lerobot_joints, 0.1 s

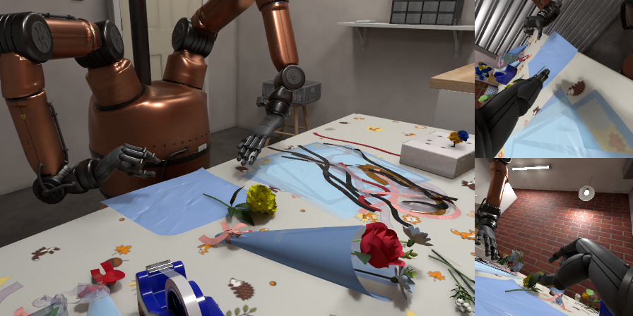R joints 51 62 -7 108 -95 -101 13, 393 -277 833, 60 73 -32, 44 3 90, 17, tips 13 16 105, 13 55 105, 5 37 62, -8 34 55. L joints -15 54 -16 104 60 33 -135, 453 20 786, 0 2 -100, -7 100 2, 25, tips 47 -87 63, 23 -121 81, 3 -129 85, -15 -123 81. Torso joints 71. Camera 1054 -745 1148, -62 70 -35, 74 67 1
{"right_j1.pos": 51.2, "right_j2.pos": 61.5, "right_j3.pos": -7.2, "right_j4.pos": 107.9, "right_j5.pos": -94.6, "right_j6.pos": -100.9, "right_j7.pos": 12.8, "right_grip.pos": 21, "right_thumb_x.pos": 12.8, "right_thumb_y.pos": 16.0, "right_thumb_z.pos": 104.6, "right_index_x.pos": 13.0, "right_index_y.pos": 54.7, "right_index_z.pos": 105.1, "right_middle_x.pos": 5.4, "right_middle_y.pos": 36.8, "right_middle_z.pos": 62.0, "right_ring_x.pos": -8.5, "right_ring_y.pos": 33.7, "right_ring_z.pos": 55.3, "left_j1.pos": -14.6, "left_j2.pos": 54.4, "left_j3.pos": -15.6, "left_j4.pos": 104.0, "left_j5.pos": 59.8, "left_j6.pos": 33.1, "left_j7.pos": -134.8, "left_grip.pos": 31, "left_thumb_x.pos": 46.6, "left_thumb_y.pos": -87.3, "left_thumb_z.pos": 62.7, "left_index_x.pos": 22.6, "left_index_y.pos": -120.7, "left_index_z.pos": 81.1, "left_middle_x.pos": 3.4, "left_middle_y.pos": -128.5, "left_middle_z.pos": 85.4, "left_ring_x.pos": -15.0, "left_ring_y.pos": -122.5, "left_ring_z.pos": 81.3, "t1.pos": 70.7}

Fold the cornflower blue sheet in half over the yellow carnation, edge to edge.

{"right_j1.pos": 63.9, "right_j2.pos": 69.2, "right_j3.pos": 3.9, "right_j4.pos": 106.6, "right_j5.pos": -96.6, "right_j6.pos": -103.1, "right_j7.pos": 19.6, "right_grip.pos": 12, "right_thumb_x.pos": 12.8, "right_thumb_y.pos": 23.0, "right_thumb_z.pos": 103.6, "right_index_x.pos": 13.0, "right_index_y.pos": 50.7, "right_index_z.pos": 104.1, "right_middle_x.pos": 5.4, "right_middle_y.pos": 36.8, "right_middle_z.pos": 61.0, "right_ring_x.pos": -8.5, "right_ring_y.pos": 33.7, "right_ring_z.pos": 54.3, "left_j1.pos": -14.4, "left_j2.pos": 54.7, "left_j3.pos": -15.5, "left_j4.pos": 103.8, "left_j5.pos": 59.9, "left_j6.pos": 33.0, "left_j7.pos": -135.1, "left_grip.pos": 31, "left_thumb_x.pos": 46.2, "left_thumb_y.pos": -87.1, "left_thumb_z.pos": 62.5, "left_index_x.pos": 22.7, "left_index_y.pos": -121.0, "left_index_z.pos": 80.4, "left_middle_x.pos": 3.3, "left_middle_y.pos": -128.5, "left_middle_z.pos": 85.3, "left_ring_x.pos": -15.1, "left_ring_y.pos": -123.7, "left_ring_z.pos": 80.3, "t1.pos": 72.8}
